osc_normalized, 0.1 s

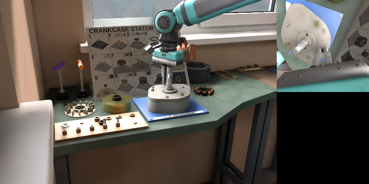R 637 -240 80, 0 1 -100, 81 -58 0, 9. Base. Camera 611 690 396, 14 -92 -36, -99 -14 -1

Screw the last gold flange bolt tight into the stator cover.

[0.002, 0.000, -0.001, 0.000, -0.009, -0.320, 1.00, 0.000, 0.000, 0.000]
